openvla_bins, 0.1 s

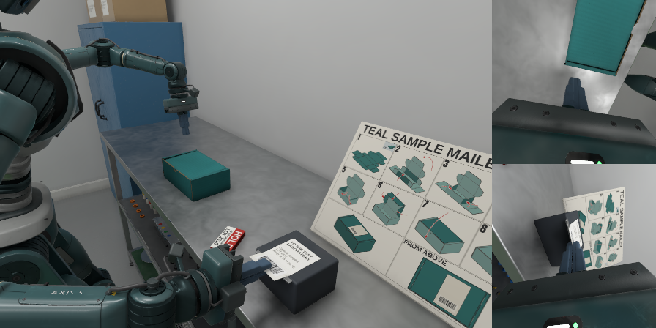R 30 186 558, 76 -6 65, 15 -95 -27, 0. L -217 -117 1114, 12 96 26, -80 25 -54, 0. Base. Camera 474, -1 -92 -40

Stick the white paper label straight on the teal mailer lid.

126 113 120 129 129 126 0 128 128 128 128 128 128 0 128 128 128
